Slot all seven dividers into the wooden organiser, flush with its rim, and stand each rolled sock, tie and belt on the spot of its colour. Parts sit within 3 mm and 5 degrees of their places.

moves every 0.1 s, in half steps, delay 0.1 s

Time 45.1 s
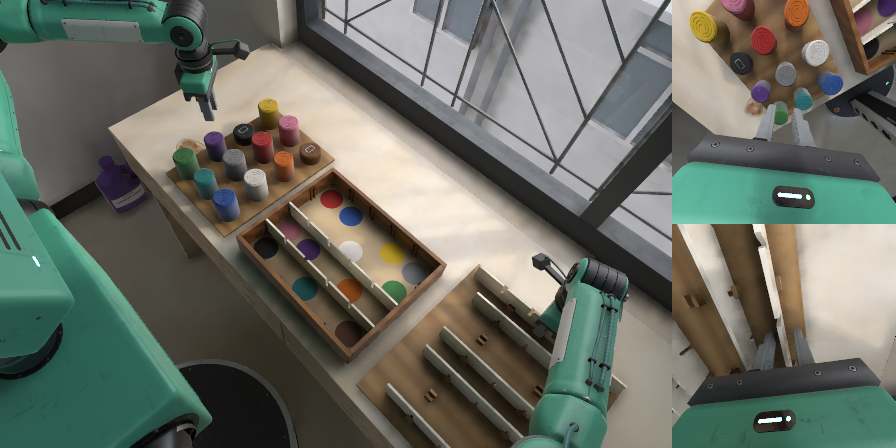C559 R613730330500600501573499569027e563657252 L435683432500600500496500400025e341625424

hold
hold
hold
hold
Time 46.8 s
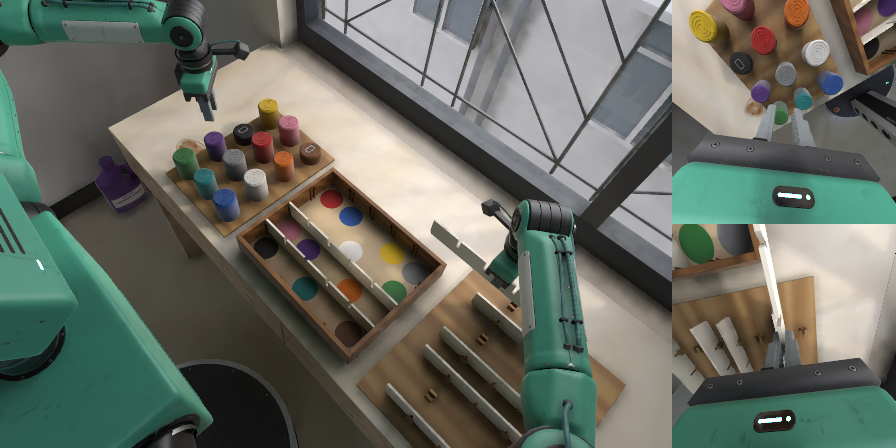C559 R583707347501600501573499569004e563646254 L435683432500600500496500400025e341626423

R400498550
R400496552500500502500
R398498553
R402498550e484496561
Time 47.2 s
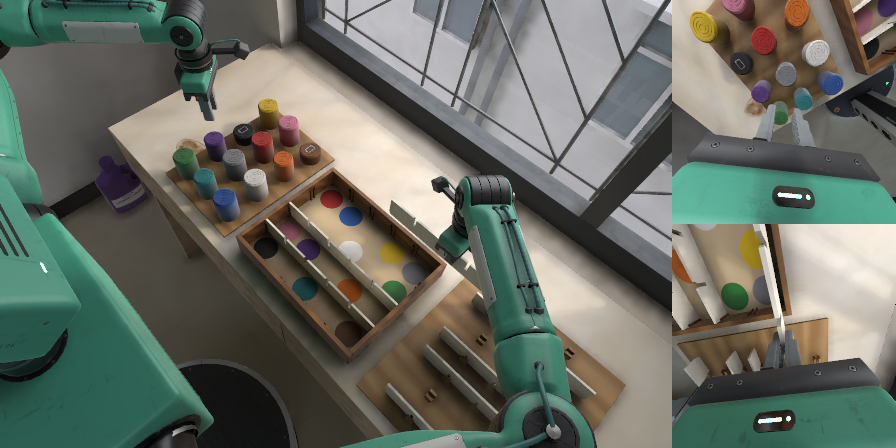C559 R561707359500600501573499569004e561646264 L435683432500600500496500400025e341627423

R402498550e481496565
R402498550e477498568
R402500550e474502570
R404498550e470500571
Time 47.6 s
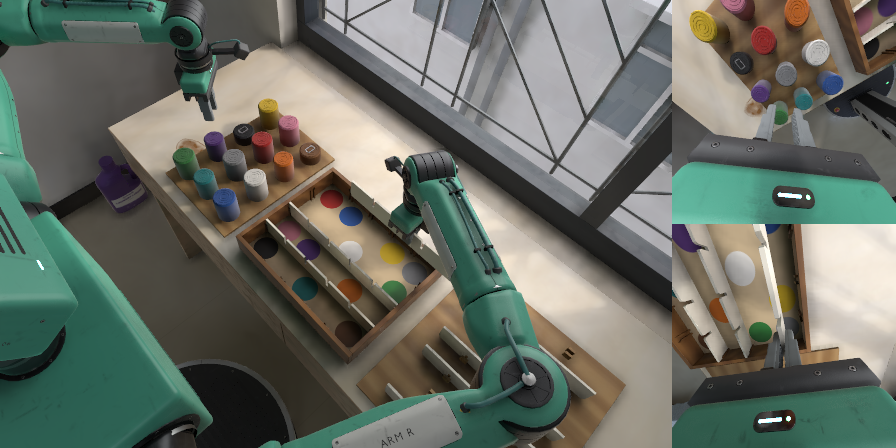C559 R540707371500600500573500569004e557645277 L435683432500600500496500400025e341627423

R413500544e470504563
R426504537e473504552
R449516525
R469526512
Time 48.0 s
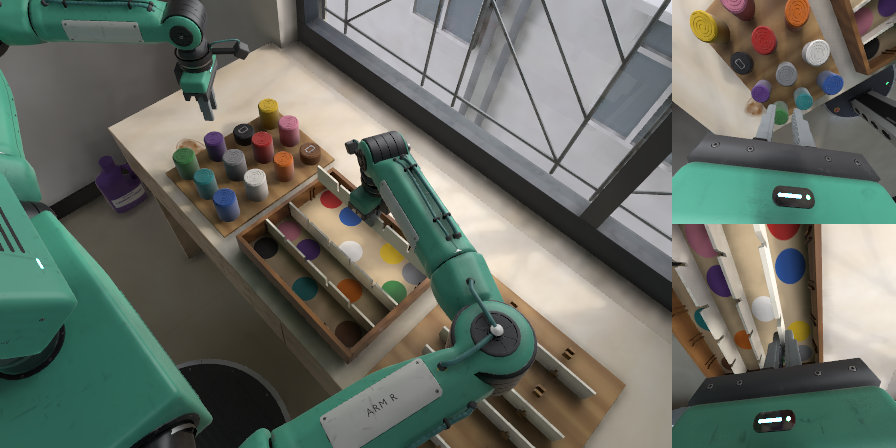C559 R522708381500600501573500569004e551645291 L435683432500600500496500400025e341626423

R486526504
R496516501
R498508498
hold
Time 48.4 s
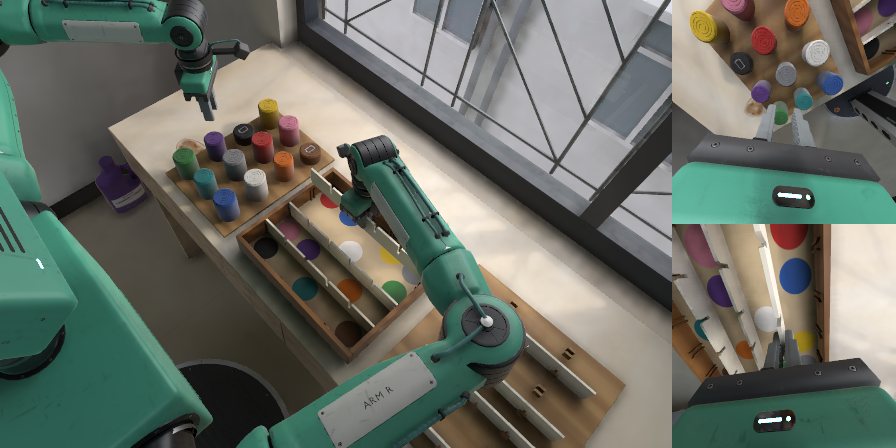C559 R519714382500600501573500569004e550648294 L435683432500600500496500400025e341626423

hold
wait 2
R501496496
R503496495
hold
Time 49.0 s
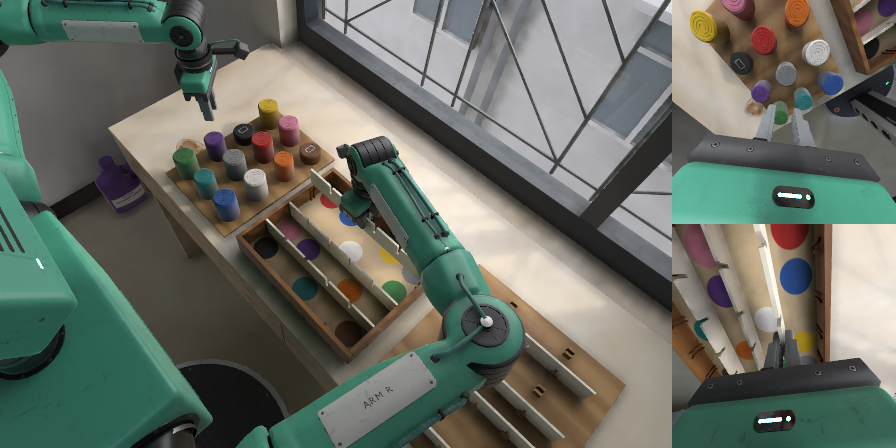C559 R519714382500600501573500569004e550648294 L435683432500600500496500400025e341626423

hold
hold
R500508498
R499518496500498500500
R499524496
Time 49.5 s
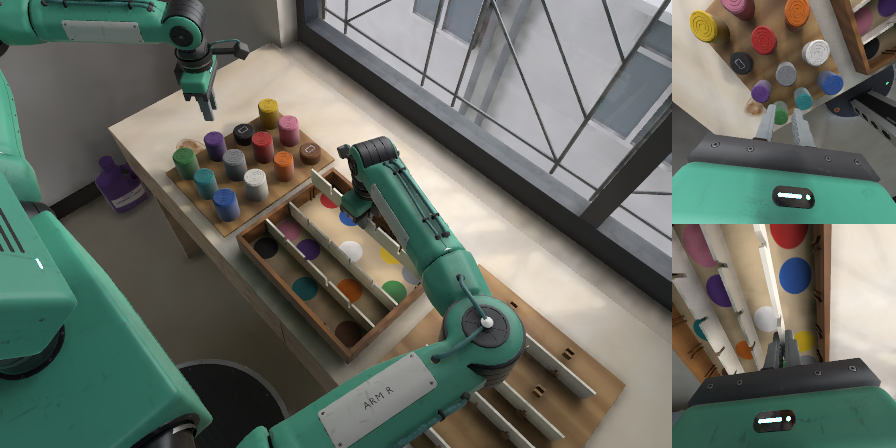C559 R520714382500600501573500569004e550648294 L435683432500600500496500400025e341626423

R499526496
R499528496
R500532498
R500540498e495520509
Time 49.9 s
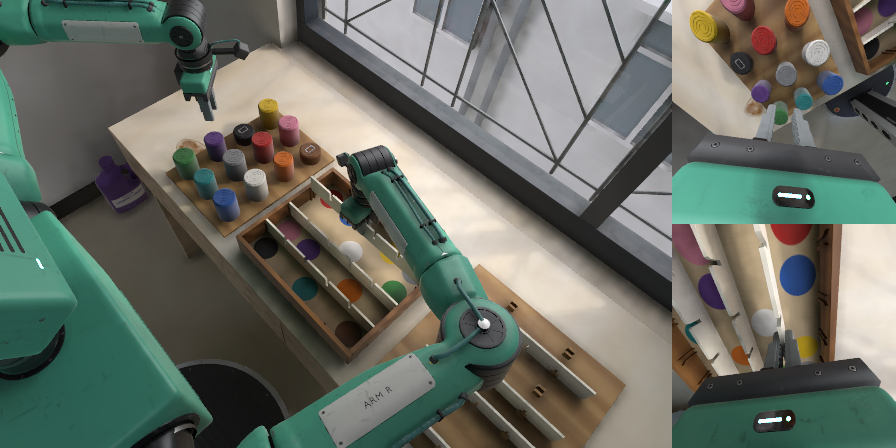C559 R519720382500600500572500569004e550652294 L435683432500600500496500400025e341626423

R499542496e497520505
R499534496e497520505
R502522498e497516505
R500510498e497510505
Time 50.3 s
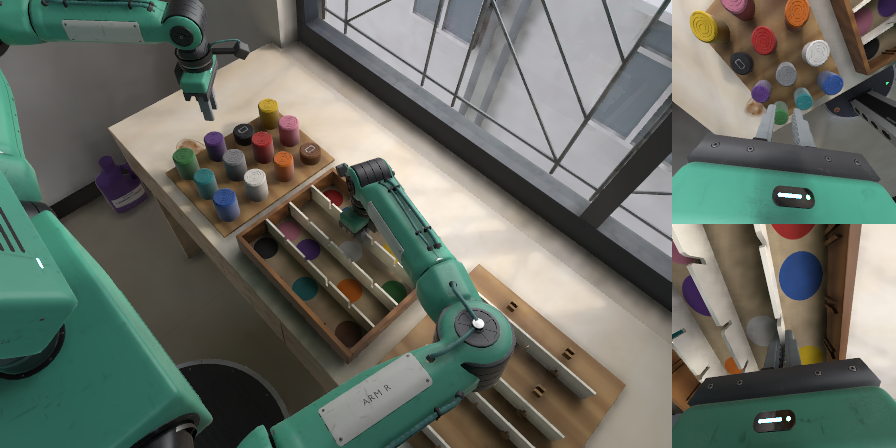C559 R519729382500600500572500569004e549656295 L435683432500600500496500400025e341626424

Re498504502
hold
hold
R501502496500500500520
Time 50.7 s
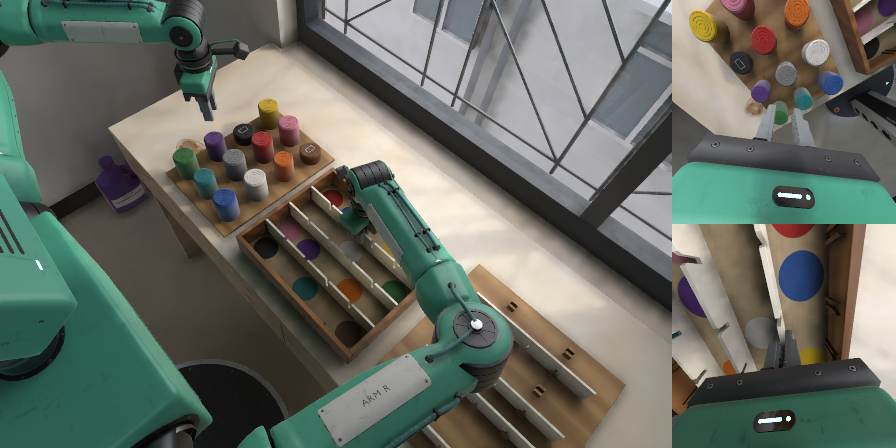C559 R519730382500600501572500569004e549656295 L435683432500600500496500400025e341627423

hold
hold
R500498498
R500496498
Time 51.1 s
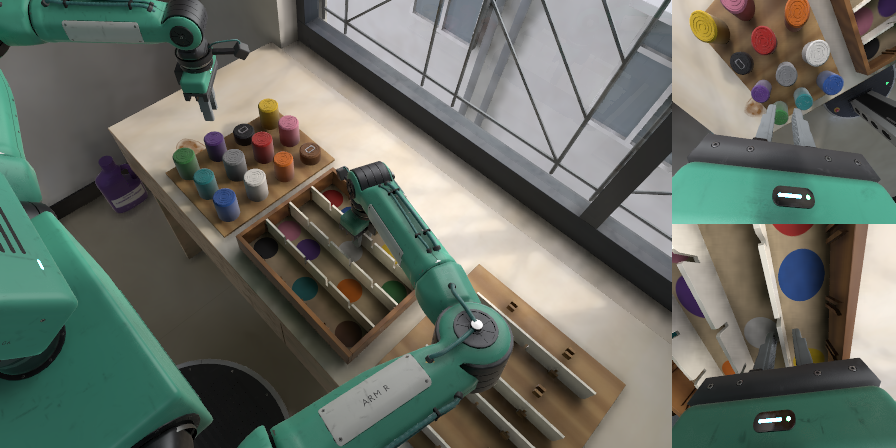C559 R520731382500600501572500569024e549657295 L435683432500600500496500400025e341627423

R500484498
R500468498
R500442498
R499418496e500458500
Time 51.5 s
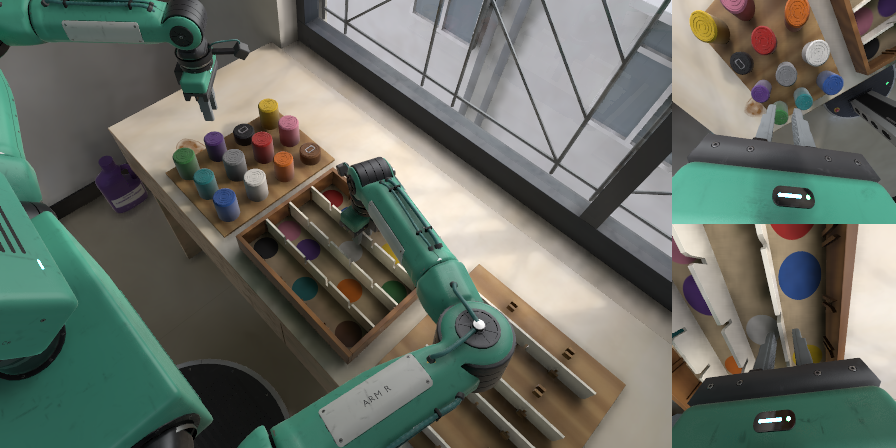C559 R520726382500600501572500569024e549655295 L435683432500600500496500400025e341627423

R504404483e506446487
R507406467
R518430439
R524464414
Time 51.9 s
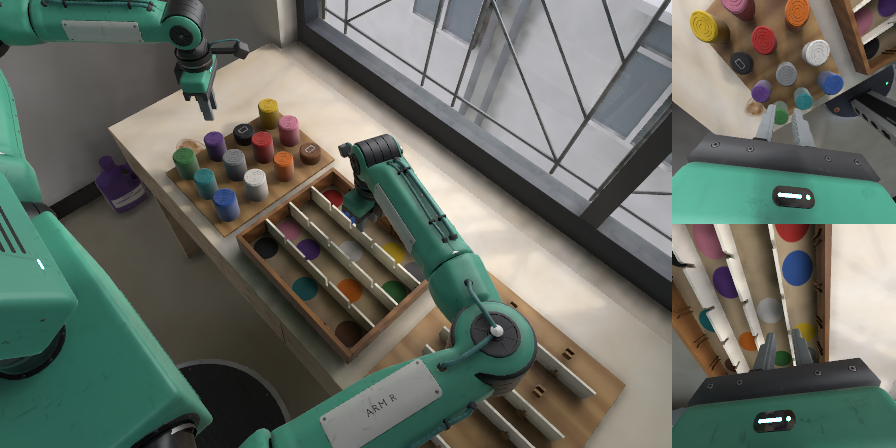C559 R521707377500600501572499569024e551645290 L435683432500600500496500400025e341627423

R528486399
R528494397e533494406
R528498395e529496403
R528498395498500500503e524500400
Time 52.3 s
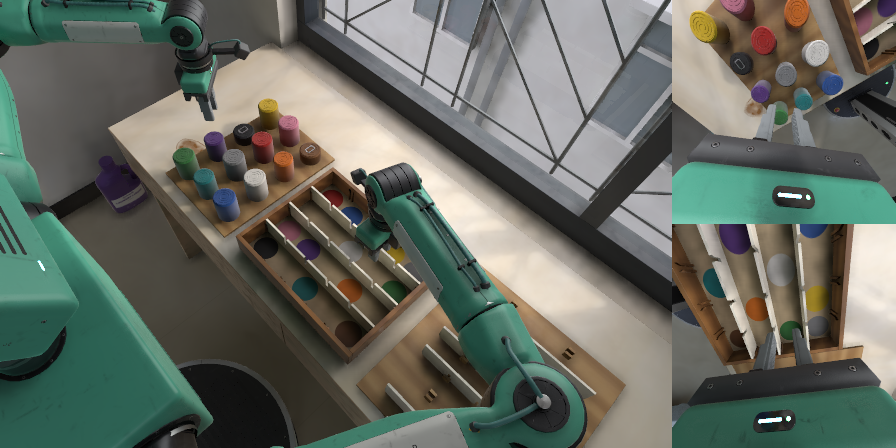C559 R527704356500600501572499569024e559642271 L435683432500600500496500400025e341627423

R528500395e518506400
R530500397e514506395
R530500397e506502396
R528500395
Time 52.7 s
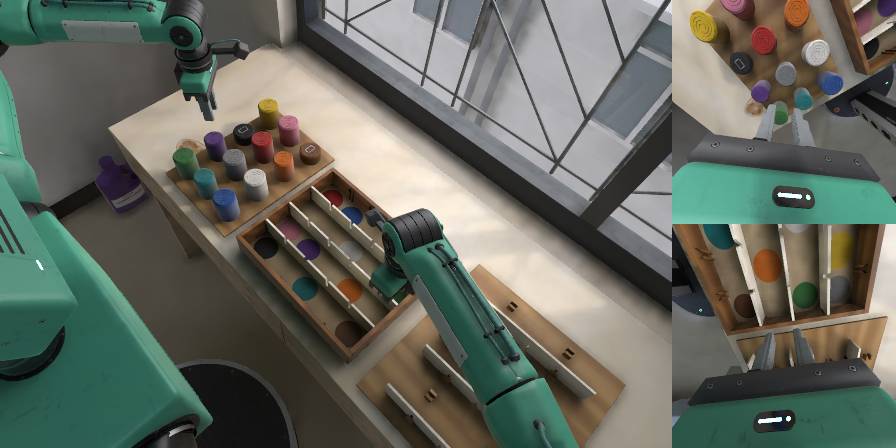C559 R533704334500600501572499569027e563643248 L435683432500600500496500400025e341626423

R528498395500500500500
R528498397
R528498397
R528500397
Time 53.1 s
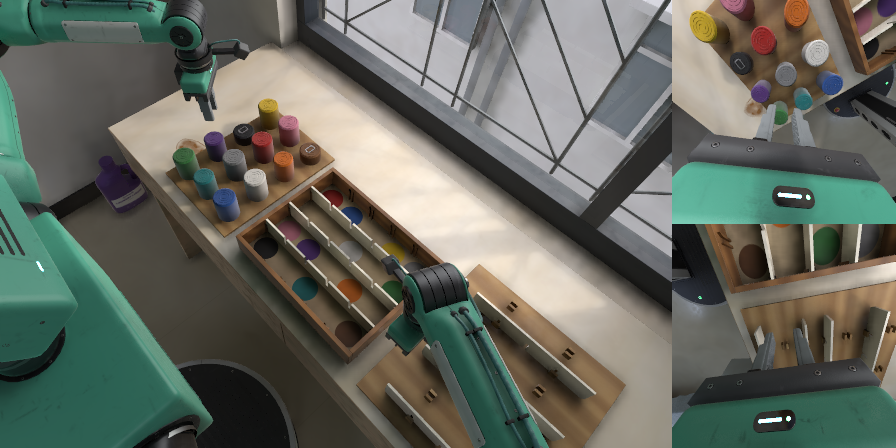C559 R539704311500600501572499569027e561644223 L435683432500600500496500400025e341627423

R526500399
R527498403500500500503
R523498416
R518502429
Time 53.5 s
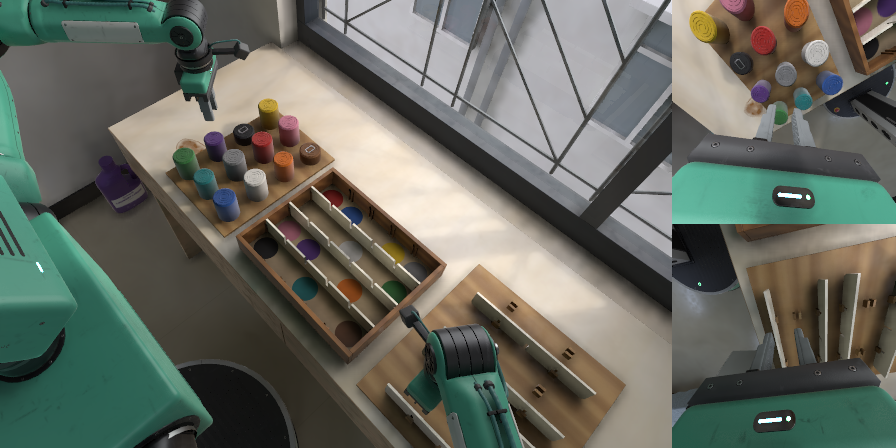C559 R545704290500600502572499569030e553648198 L435683432500600500496500400025e341627423

R513514448
R507524467
R504522483
R501514494
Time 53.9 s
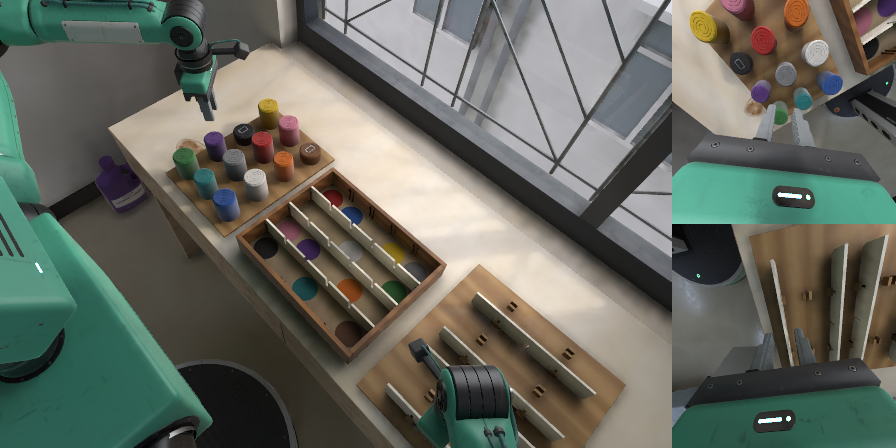C559 R547708280500600501572499569030e546651186 L435683432500600500496500400025e341627424

R500506498
hold
hold
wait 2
R496498501
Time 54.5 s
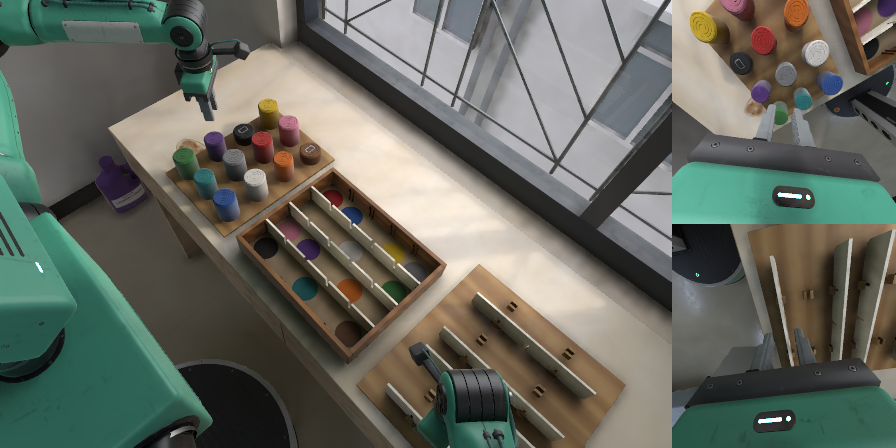C559 R548709279500600501572499569030e545651186 L435683432500600500496500400025e341627424

hold
hold
R498500500
hold
hold
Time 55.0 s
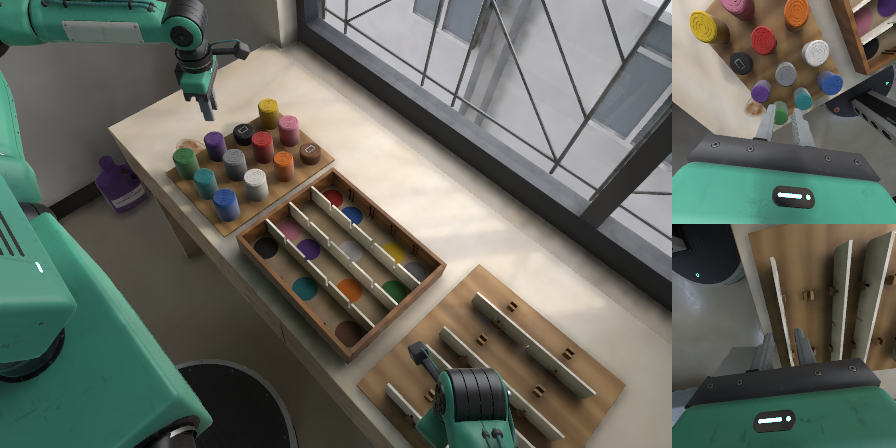C559 R547709280500600501572499569030e545651186 L435683432500600500496500400025e341627424

R500508498
R500520498
R500538498
R500552498498500500500e503504510
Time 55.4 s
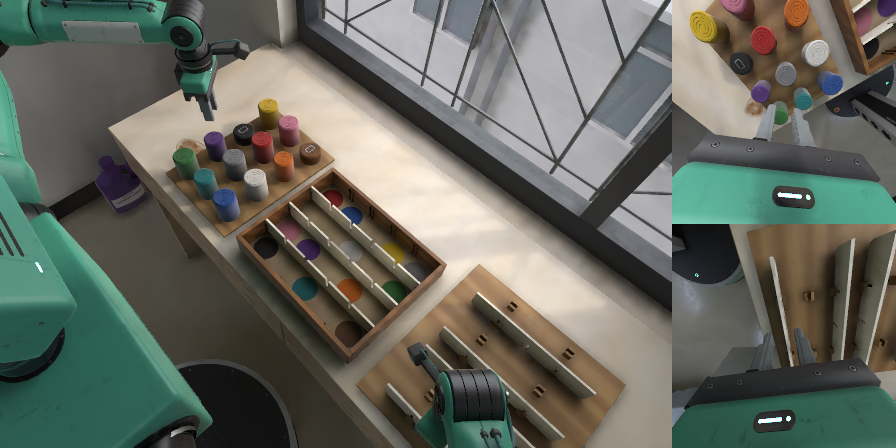C559 R547712280500600501572499569030e546652186 L435683432500600500496500400025e341627424

R500554498e508504511
R500550498e507506509
R498544498e505508507
R498538498e507504507
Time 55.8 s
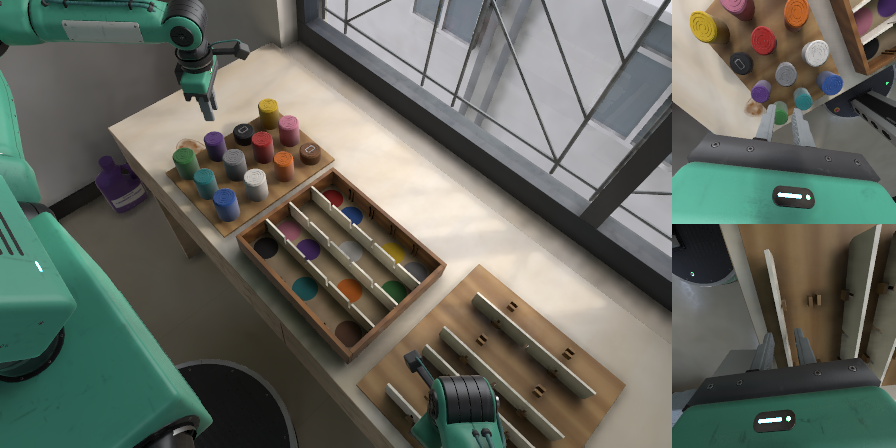C559 R548723280500600500572500569030e547653188 L435683432500600500496500400025e341626424

R498528498
R500516498
R500508498
hold
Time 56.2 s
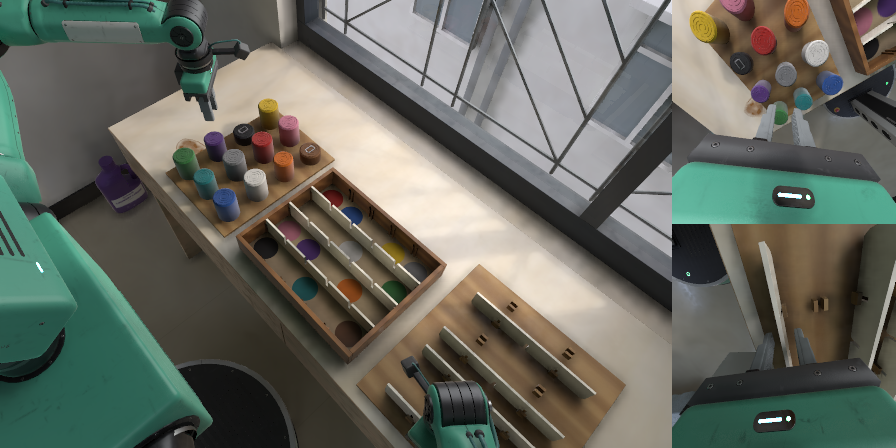C559 R548730279500600500572500569030e547654188 L435683432500600500496500400025e341627424

hold
R498498500500500500469
hold
hold
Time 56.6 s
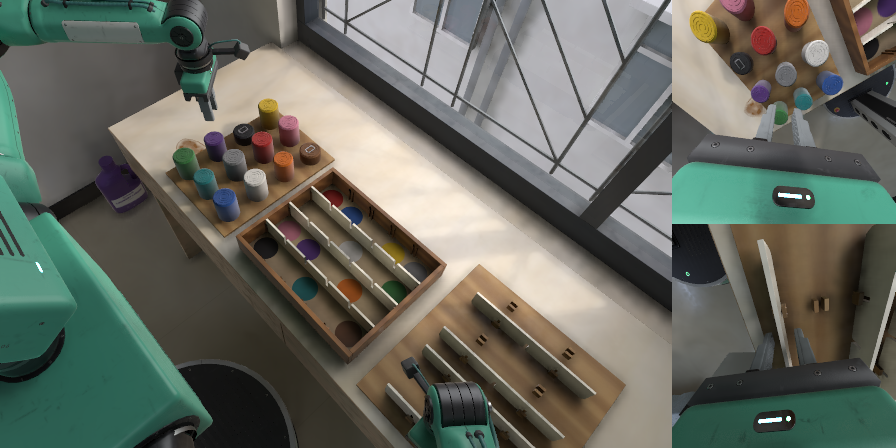C559 R548730279500600500572500569025e547654189 L435683432500600500496500400025e341627424

hold
hold
hold
R498484498
R498464498
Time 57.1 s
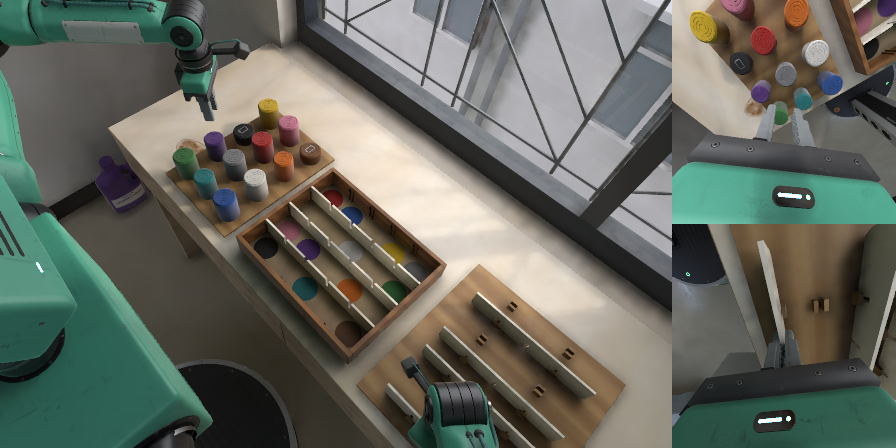C559 R548730279500600500572500569004e547654189 L435683432500600500496500400025e341627424

R498436500
R497416505500502500500
R487412526500508500500
R475426550500514500500
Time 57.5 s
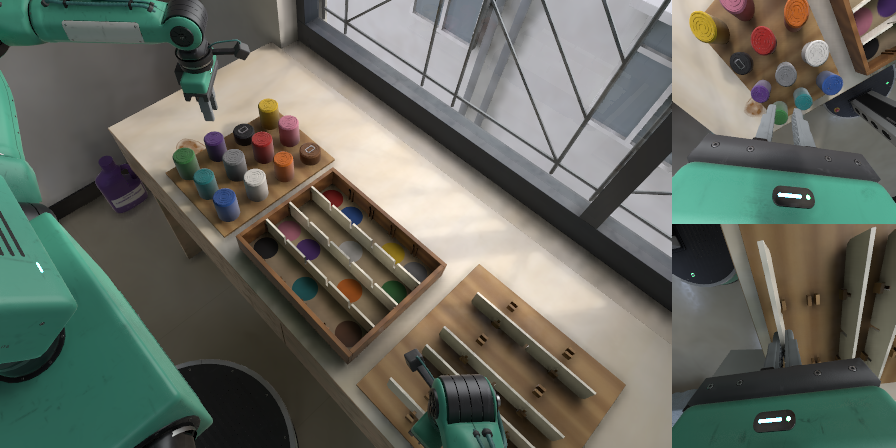C559 R547718280500600500573500569004e546652187 L435683432500600500496500400025e341627424

R464454576500524500500e544474587
R456482591500532500500
R455494595500536500500
R455498593500538500500
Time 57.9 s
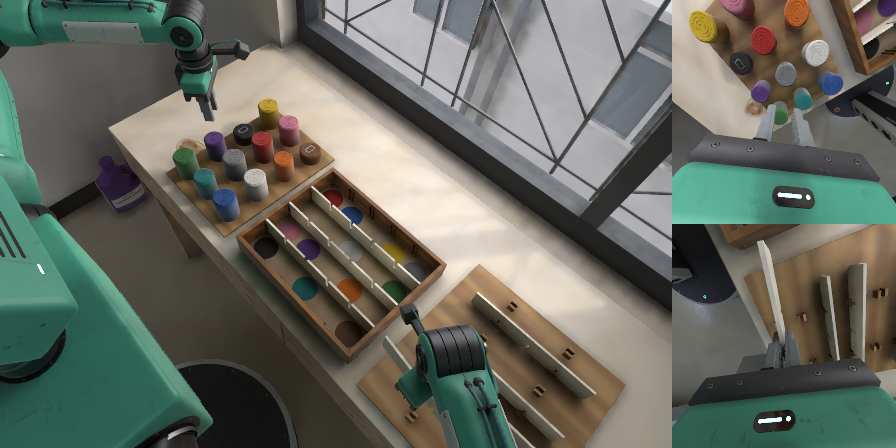C559 R541707295500600500583500555004e555647203 L435683432500600500496500400025e341627423

R456500591502538500500
R456500591502538500500e522490614
R456498589500538500500e514488617
R458498587500538500500e507490610
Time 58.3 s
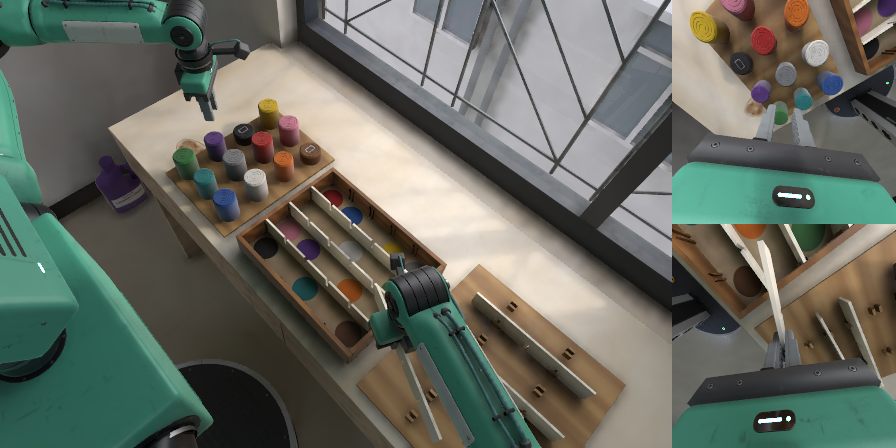C559 R531707316500600500596500529004e562645228 L435683432500600500496500400025e341627423

R459500584502536500500e500496603
R459498584502536500500e494494602
R460498586502538500500e487496607
R458498587500538500500e484498601
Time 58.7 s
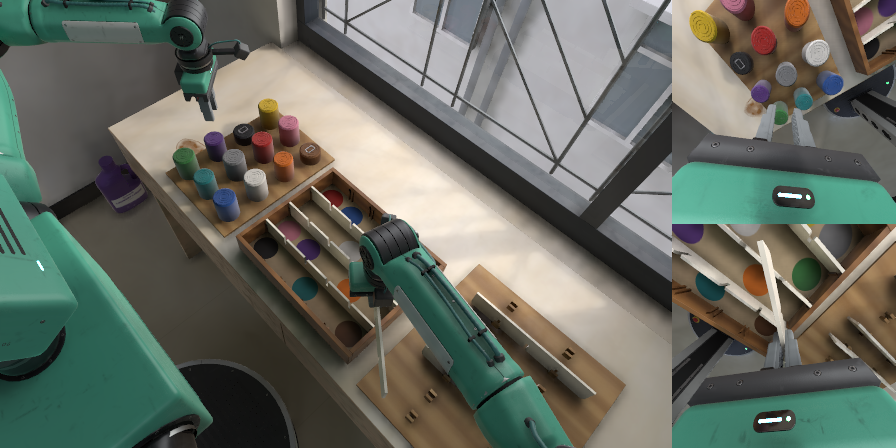C559 R522707335500600500600500502004e563643252 L435683432500600500496500400025e341627424

R459498584500536500500e477496598
R459498584502538500500
R460498586502538500500
R458498589502536500500
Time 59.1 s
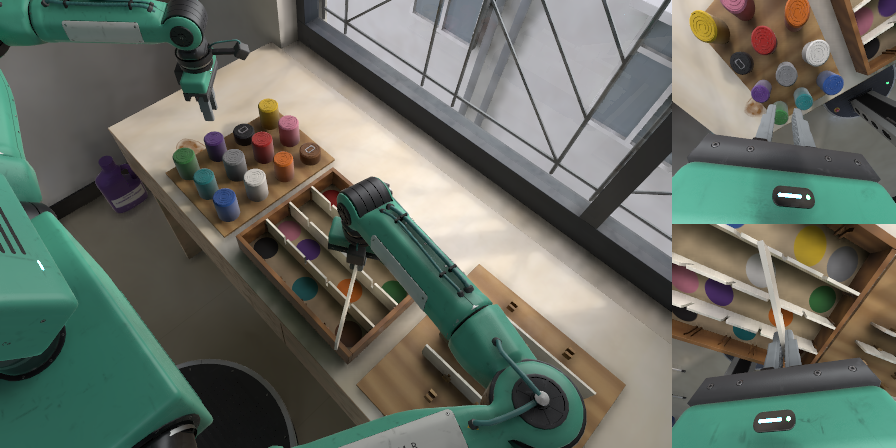C559 R514707355500600500596500473004e558642274 L435683432500600500496500400025e341627423

R456498589502536500500
R456498589502538500500e450500592
R460498586502536500500e447500586
R463498582502532500500e446504578 L499498496
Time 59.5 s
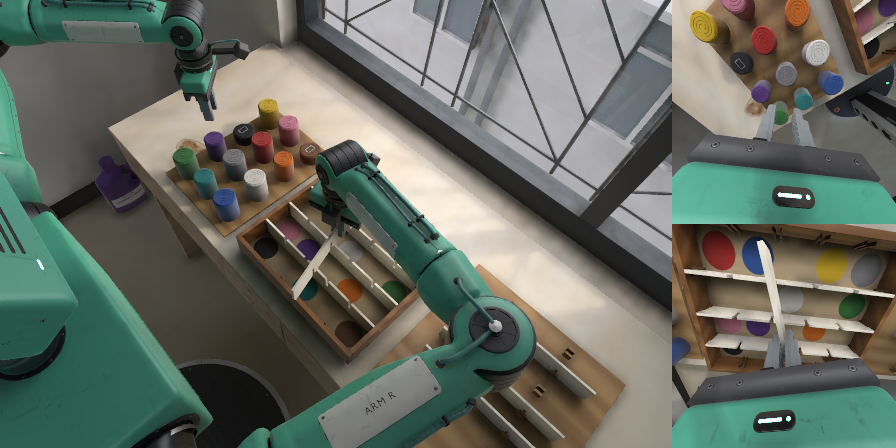C559 R504708375500600500585500447004e549643294 L435683432500600500496500400025e341626423

R466500571502528500500e449506568
R472504558502522500500
R482516541502514500500
R489526524502508500500
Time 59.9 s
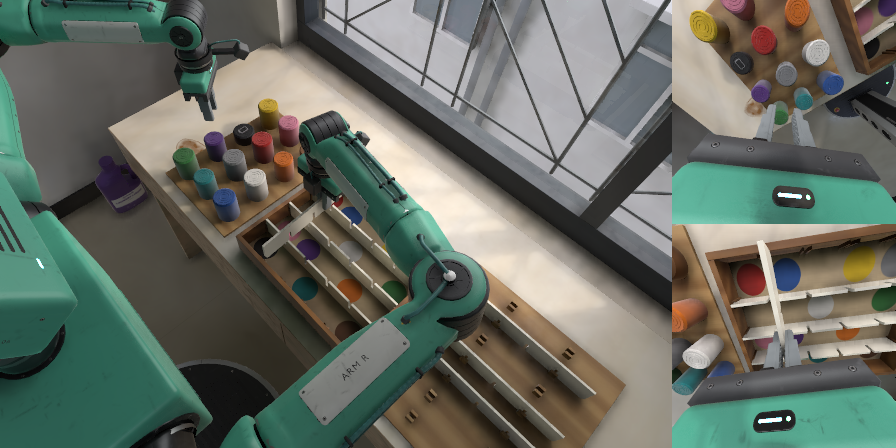C559 R497708392500600500571500430004e539643309 L435683432500600500496500400025e341626423

R495524511
R498516502500500500500
hold
R499500496
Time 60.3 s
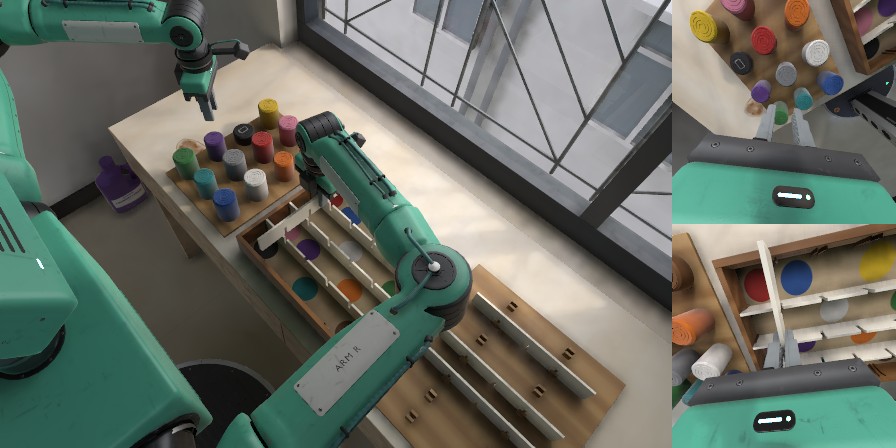C559 R495713396500600500569500428004e536647312 L435683432500600500496500400025e341626423

hold
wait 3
R501498494
hold
R501498496
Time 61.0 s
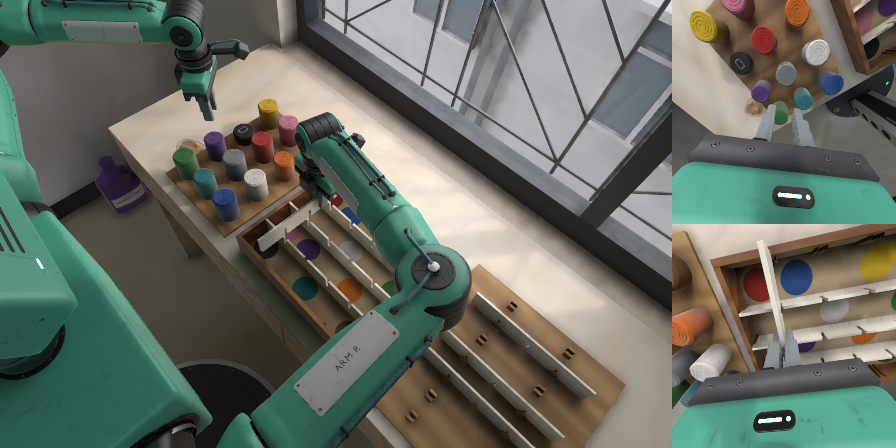C559 R495714395500600500569500428004e536647312 L435683432500600500496500400025e341626423

hold
hold
R498508498
R497518496
R497524496
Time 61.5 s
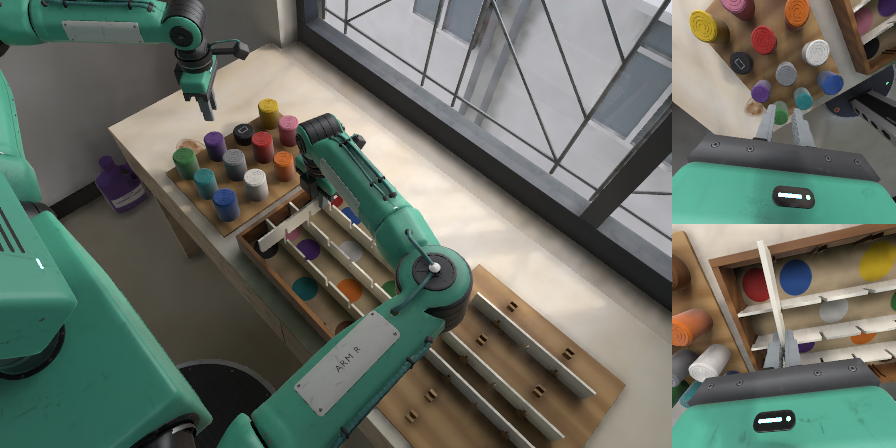C559 R495714395500600500569500428004e536647312 L435683432500600500496500400025e341626423

R500524498
R500528498502500502500
R499532496e500516500
R501538496
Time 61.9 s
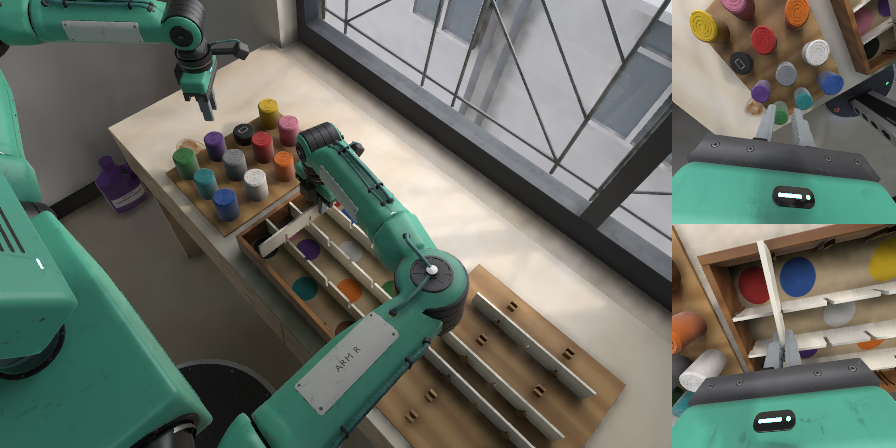C559 R495721395500600501569501428004e536651312 L435683432500600500496500400025e341626423

R500542498
R500536498
R500522498
R500510498
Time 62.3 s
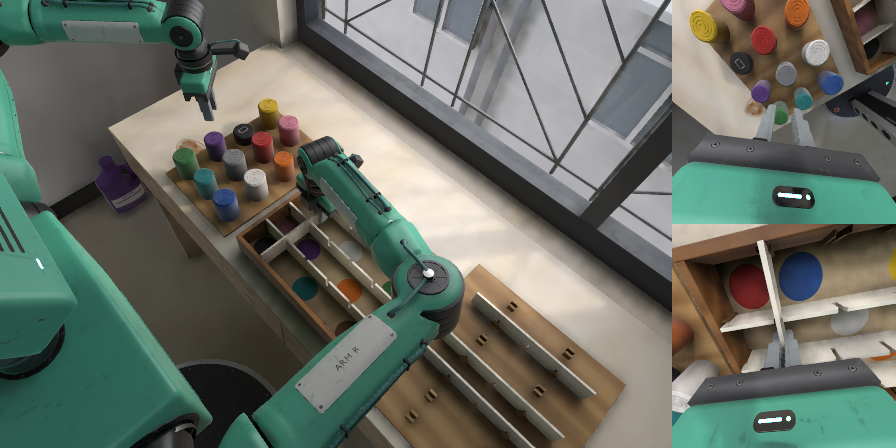C559 R495729395500600501569501428004e536655312 L435683432500600500496500400025e341626423

hold
hold
hold
R501500496500500500520
hold
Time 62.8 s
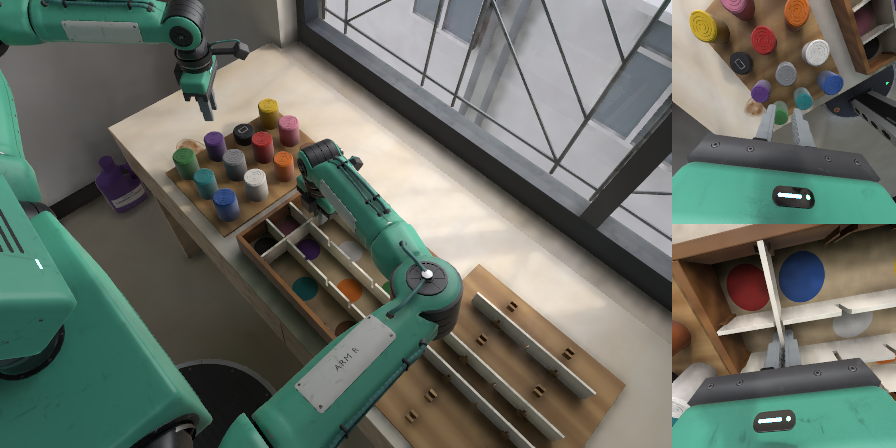C559 R495731395500600501569501428004e536656313 L435683432500600500496500400025e341626423

hold
R500498498
R500490498
R500476498
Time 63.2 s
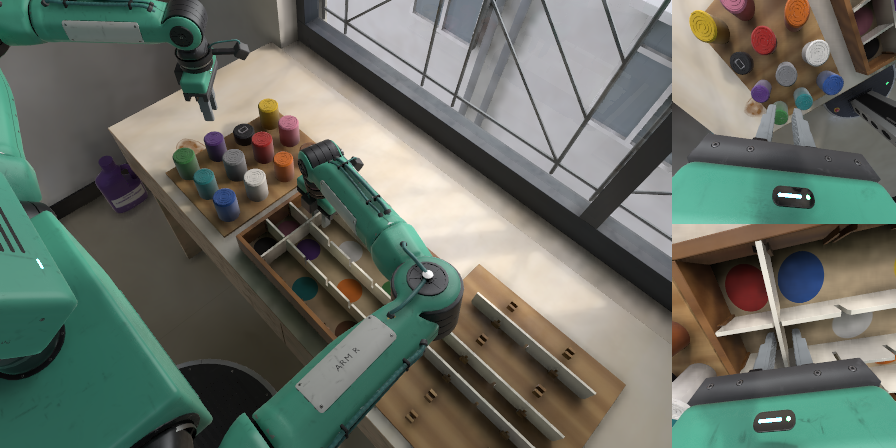C559 R495731395500600501569501428024e536656312 L435683432500600500496500400025e341626423

R500450498
R500422498e500456500
R505406489e507446491
R515400476500496500500e517446477
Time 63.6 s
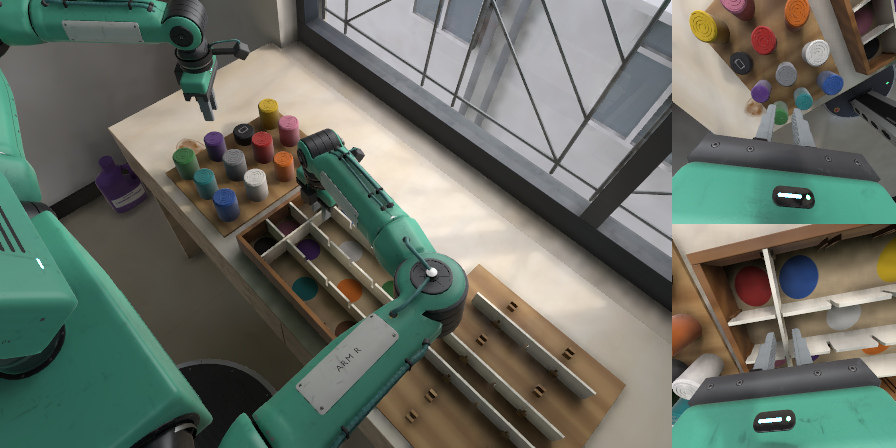C559 R495721395500600501569501428024e536651312 L435683432500600500496500400025e341627423

R534420455500486500500
R551452432500474500500
R561480419500466500500
R563492416500462500500e550496424
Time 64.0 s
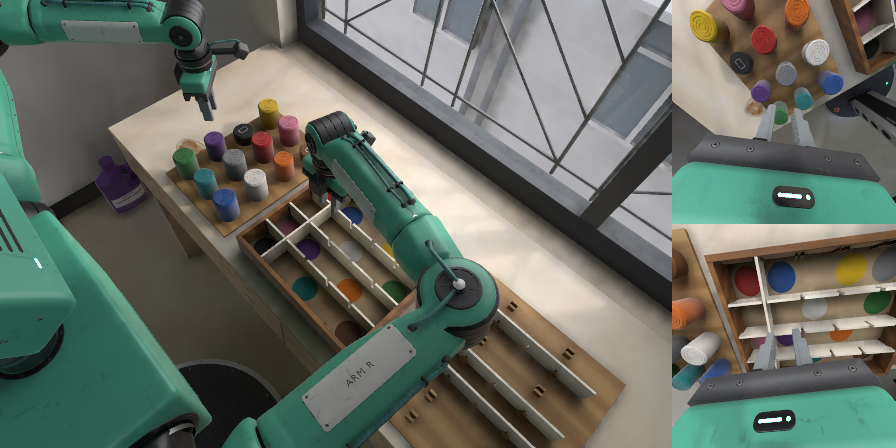C559 R502705386500600501576501435024e544642302 L434683432500600500496500400025e341626423

R559498419498462500503e547498419
R557500419498462498500e540502424
R559500419500462498500e537508420
R560500421500462500500e534506414
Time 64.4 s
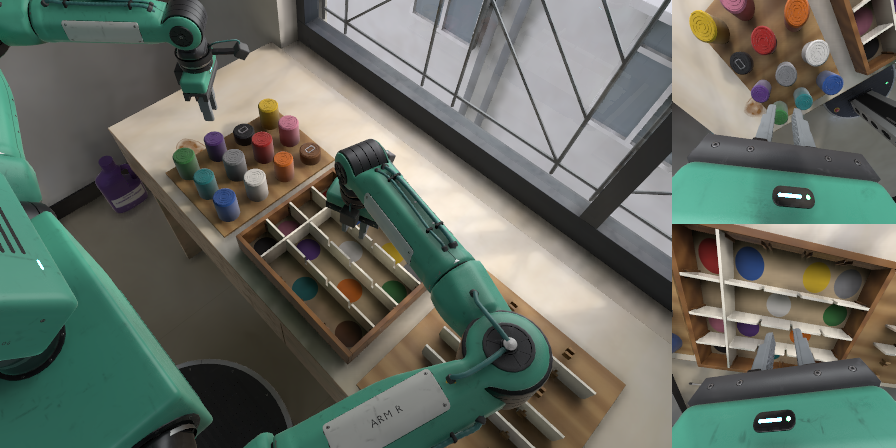C559 R515704369500600501591500460027e554641284 L435683432500600500496500400025e341627423

R558498421498462500500e529506417
R556498423498462500500e523506420
R554500426500462500500e519506419
R556500423500462500500e516508413
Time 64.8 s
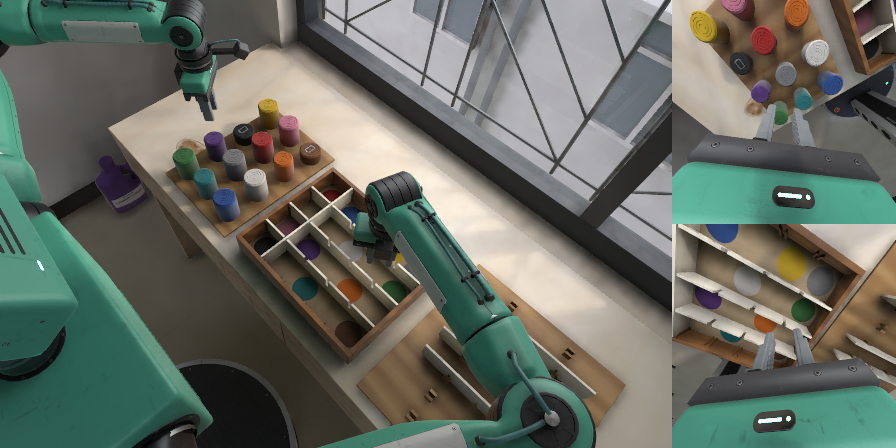C559 R527704352500600501599500487027e561642265 L435683432500600500496500400025e341627423

R556498423500462500500e510504416
R556498423500464500500
R558498423500462498500
R558498423500462498500
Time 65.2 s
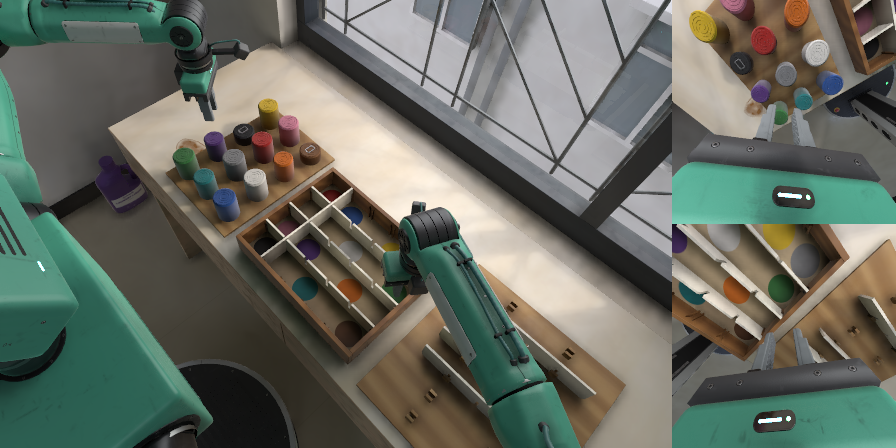C559 R540704335500600501599500516027e563643245 L435683432500600500496500400025e341627423

R558498423498462500500
R556498423498462500500
R558500421500464500500e487506419
R556500423500464500500e483500426
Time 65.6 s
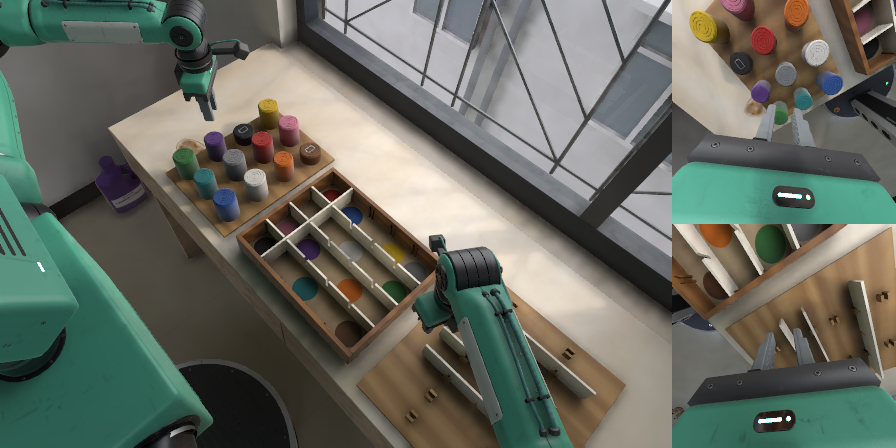C559 R552704319500600501590500543027e562646226 L435683432500600500496500400025e341627423

R552498428500468498503
R546498439500472498500
R535506451500478500500
R525518464500486500500
